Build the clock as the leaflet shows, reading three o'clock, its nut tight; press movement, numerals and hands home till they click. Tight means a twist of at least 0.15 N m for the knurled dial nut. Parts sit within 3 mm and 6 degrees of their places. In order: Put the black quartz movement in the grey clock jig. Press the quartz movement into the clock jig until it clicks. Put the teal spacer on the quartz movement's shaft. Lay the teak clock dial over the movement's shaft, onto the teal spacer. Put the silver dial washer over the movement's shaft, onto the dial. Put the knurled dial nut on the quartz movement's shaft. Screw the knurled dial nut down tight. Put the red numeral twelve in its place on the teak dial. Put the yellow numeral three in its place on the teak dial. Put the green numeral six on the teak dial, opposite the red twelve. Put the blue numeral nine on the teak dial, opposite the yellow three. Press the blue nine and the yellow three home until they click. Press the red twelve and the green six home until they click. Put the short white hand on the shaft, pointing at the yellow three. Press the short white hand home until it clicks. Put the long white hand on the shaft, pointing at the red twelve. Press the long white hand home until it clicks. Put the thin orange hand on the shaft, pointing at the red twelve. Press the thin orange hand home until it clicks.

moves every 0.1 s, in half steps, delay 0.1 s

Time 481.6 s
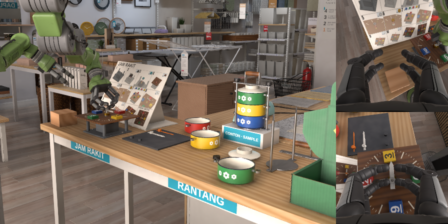C513 R440589665539579452422500437008t518488631i518512631m482513631r482487631e414519620 L387565712572564526535500406040t518528646i518472646m482472646r482528646e331538620

hold
Rm500495497
R500498497500498500500
R501498496500492500500
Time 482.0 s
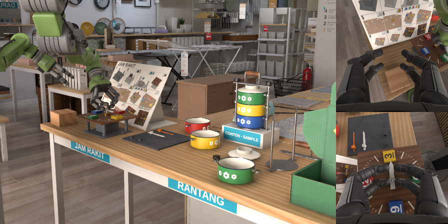C513 R440589665538579453422500437008t518488631i518512631m482513631r482487631e414519620 L387565713572564526535500406040t518528646i518472646m482472646r482528646e331538620

R502500497500490500500m500494497
R502502497500494500500r500506497
hold
R500502497
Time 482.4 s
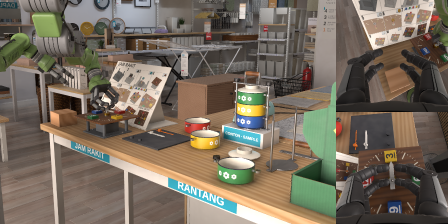C513 R440589665541579454425500433008t518488631i518512631m482513631r482487631e413520619 L387565712572564526535500406040t518528646i518472646m482472646r482528646e331538620

hold
Rr500506496
hold
R499500494m500493497r500507496
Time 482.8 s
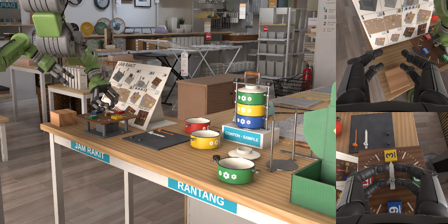C513 R440590666541579454426500433008t518488631i518512631m482513631r482487631e413520619 L387565713572564526535500406040t518528646i518472646m482472646r482528646e331538620

R501500496
hold
Rm500493496
R500500497
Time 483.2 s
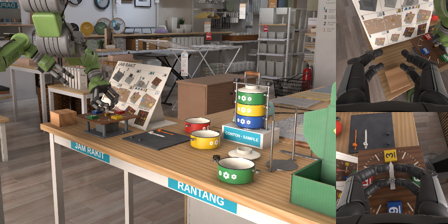C513 R440590665541579454426500433008t518488631i518512631m482513631r482487631e413521619 L387565712572564526535500406040t518528646i518472646m482472646r482528646e331538620

hold
R501502496m500492496r500508496
hold
hold
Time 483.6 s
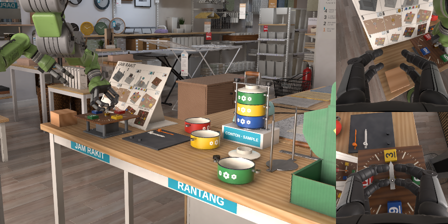C513 R440590665541579454426500433008t518488631i518512631m482513631r482487631e413521619 L387565713572564526535500406040t518528646i518472646m482472646r482528646e331538620

hold
hold
Rr500509496
hold
R501498496m500491496
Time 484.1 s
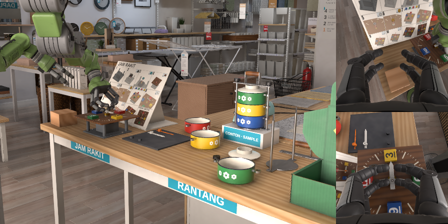C513 R440591665541579454426500433008t518488631i518512631m482513631r482487631e413521619 L387565713572564526535500406040t518528646i518472646m482472646r482528646e331538620

hold
Rr500509495
R501498496m500491495
Rr500510495
R501498496500498500500
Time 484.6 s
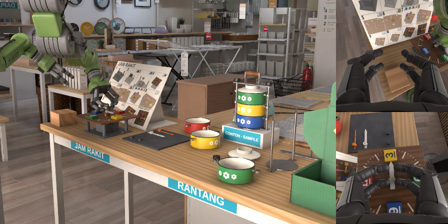C513 R440591665541579455426500433008t518488631i518512631m482513631r482487631e413521619 L387565713572564526535500406040t518528646i518472646m482472646r482528646e331538620

R501498496500496500500
R501502496
R501504496r500510494
R501504496
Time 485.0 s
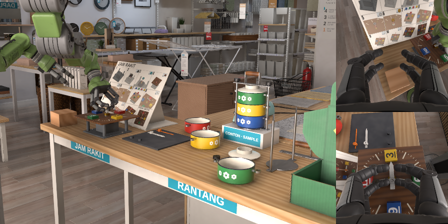C513 R440591665542579455427500432008t518488631i518512631m482513631r482487631e413522618 L387565713572564526535500406040t518528646i518472646m482472646r482528646e331538620

Rm500490495r500511494
hold
hold
Rt500495500i500505500m500495495r500506494
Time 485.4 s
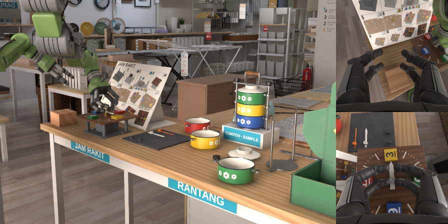C513 R440591665542579455427500432008t518488631i518512631m482513631r482487631e413522618 L387565713572564526535500406040t518528646i518472646m482472646r482528646e331538620

Rt500494500i500506500m500497495r500504494
Rm500498496
Rm500499497r500503496
Rm500500498r500502498
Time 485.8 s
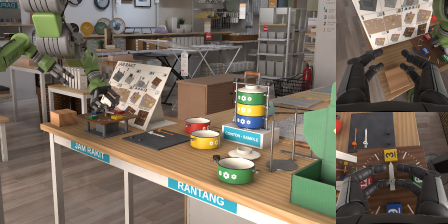C513 R440592665542579455427500432019t518482631i518517631m482514628r482486628e413522618 L387565712572564526535500406040t518528646i518472646m482472646r482528646e331538620

Rm500500499
Rm500501500r500501500
Rm500501501r500500501
R501496496m500503502r500499501
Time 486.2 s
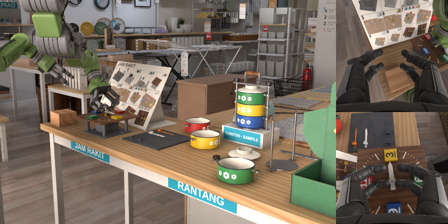C513 R440591665542579455427500432020t518482631i518518631m482514627r482486628e413522618 L387565713572564526535500406040t518528646i518472646m482472646r482528646e331538620

R501490496m500503503r500498501
R502486494r500497502
R502484494r500497502
R501486496m500501501
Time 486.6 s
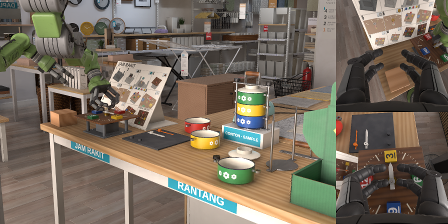C513 R440589665542579455427500432020t518482631i518518631m482517630r482484629e413521618 L387565713572564526535500406040t518528646i518472646m482472646r482528646e331538620

hold
R501498496
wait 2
Rt500505500i500495500m500495500r500504500
hold
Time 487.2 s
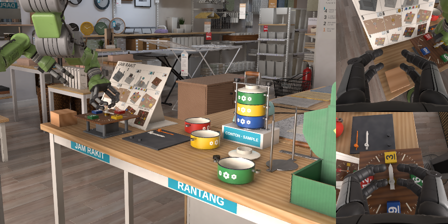C513 R440588665542579455427500432020t518482631i518518631m482518631r482483630e413521617 L387565713572564526535500406040t518528646i518472646m482472646r482528646e331538620

Rt500505500i500495500m500495500r500505500
Rt500503500i500496500m500496500r500504500
Rt500501500i500499500m500499500r500501500
Rt500503498i500493496m500492496r500507497
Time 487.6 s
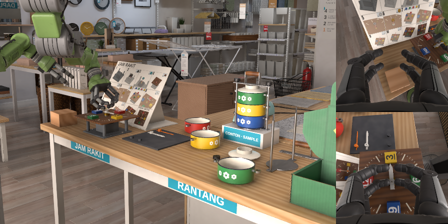C513 R440588665542579455427500432008t518488631i518512631m482512631r482488630e413521617 L387565713572564526535500406040t518528646i518472646m482472646r482528646e331538620

Rt500499500i500499500m500499500r500501500
Rt500503499i500495498m500495498r500505498
R500500497t500508495i500488493m500488493r500511493
R500506497t500501501i500502501m500502501r500499501
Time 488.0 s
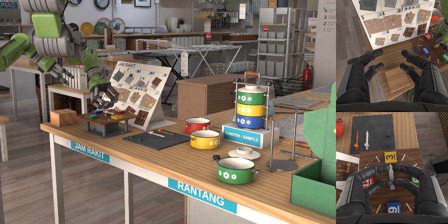C513 R440588665542579455427500432002t518490629i518508629m482507629r482492629e413521617 L387565713572564526535500406040t518528646i518472646m482472646r482528646e331538620

R500514497i500505503r500497502
R501526496m500505503
R501534496r500497503
R501538496
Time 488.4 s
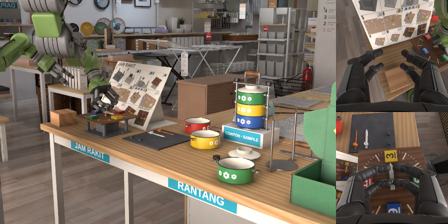C513 R441591665542579455427500432004t518490631i518510630m482510629r482491629e413522618 L386565712572564526535500406040t518528646i518472646m482472646r482528646e331538620

R499548494r500496504
R496556495
R496558495m500500506r500495507
R505506511497500500500t500499500i500501500m500500508r500493508 L505508514
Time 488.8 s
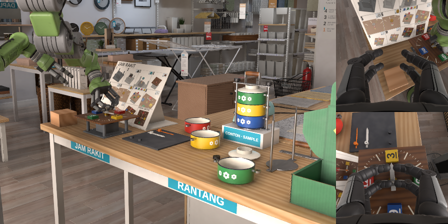C513 R441592665542581458428502431004t518490631i518510630m482512625r482492626e414522619 L386564710572564527534500406040t518528646i518472646m482472646r482528646e331538621

Rm500500509r500492510
Rm500501507r500492507
Rr500500499
Rm500494503r500503496
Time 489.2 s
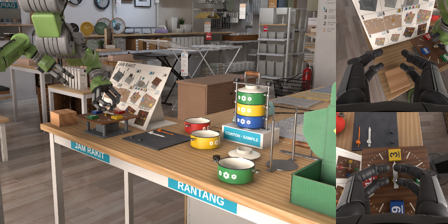C513 R442590667542581458429500430006t518489631i518511631m482517632r482485635e414522619 L386565713572564526535500406040t518528646i518472646m482472646r482528646e331539621

R498516496m500494503r500504496 L501500498
R500514497m500495503
R501512498m500495502
R502510497
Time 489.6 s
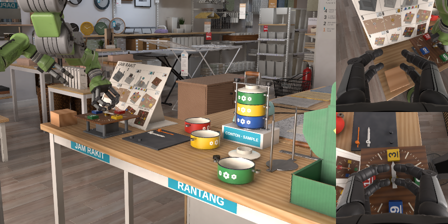C513 R441590667542580458428501430006t518489631i518511631m482513632r482488631e414522619 L386565712572564527535500406040t518528646i518472646m482472646r482528646e331539621

hold
R502508494m500495501
R502506494
R502504494m500496500
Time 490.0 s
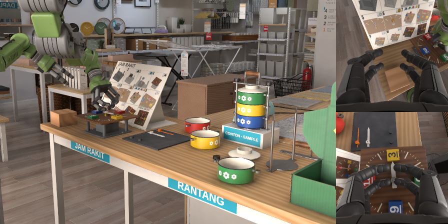C513 R441590666542580457428501431006t518489631i518511631m482512632r482489631e414522618 L386565712572564526535500406040t518528646i518472646m482472646r482528646e331539621

R504502495
R504500495m500497499
R501494491500502497500
R501484488497504498500
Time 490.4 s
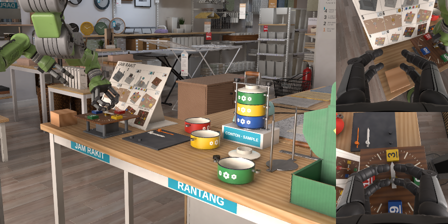C513 R441590666542580457428501431006t518489631i518511631m482511632r482489631e413522618 L386565713572564526535500406040t518528646i518472646m482472646r482528646e331539621

R500482490m500498498
hold
Rm500501499
Rm500502500
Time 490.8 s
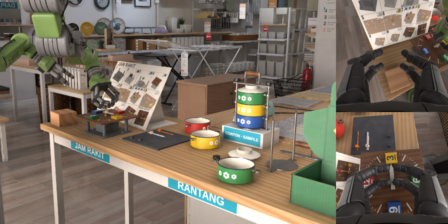C513 R441587665542579455427500432006t518489631i518511631m482508630r482489631e413520617 L387565712572564526535500406040t518528646i518472646m482472646r482528646e331539620

Rm500503500
Rm500502500
R501500496
R500500493
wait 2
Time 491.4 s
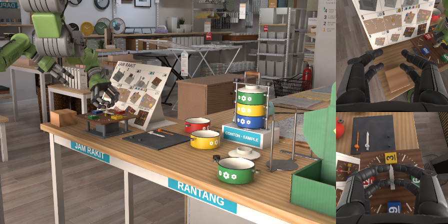C513 R441588665542579455427500432006t518489631i518511631m482511631r482489631e413520617 L387565713572564526535500406040t518528646i518472646m482472646r482528646e331539620

hold
R501488498t500496500i500504500m500504500r500496500
R502478497500504500500t500492500i500508500m500508500r500492500
R514484491506528505500r500493500
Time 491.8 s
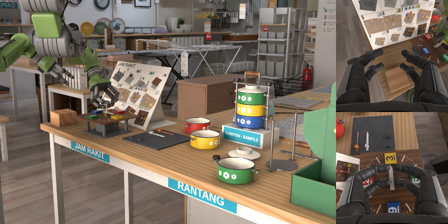C513 R441587665542579455427500432008t518488631i518512631m482512631r482488631e413520617 L387565712572564526535500406040t518528646i518472646m482472646r482528646e331539620

R528496485514554508500
R536504484517566510500
R537508483519570508500
R535508486518572506500
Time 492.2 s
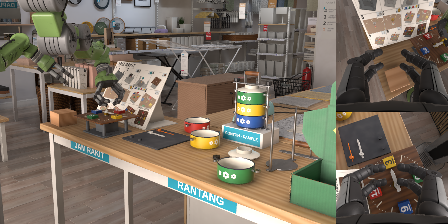C513 R445586662522584451409501460022t518481631i518519631m482519631r482481631e421514618 L386565712572564526535500406040t518528646i518472646m482472646r482528646e331539620

R529508487516572502500
R525506489510572500500
R521506491504572501500
R521504495502572501500
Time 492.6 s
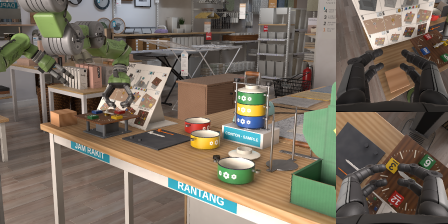C513 R451588660495590456401501513022t518481631i518519631m482519631r482481631e432512616 L387565712572564526535500406040t518528646i518472646m482472646r482528646e331539620

R521506495500572500500
R522504496500574500500
R521504495500574500500
R522504496502572501500
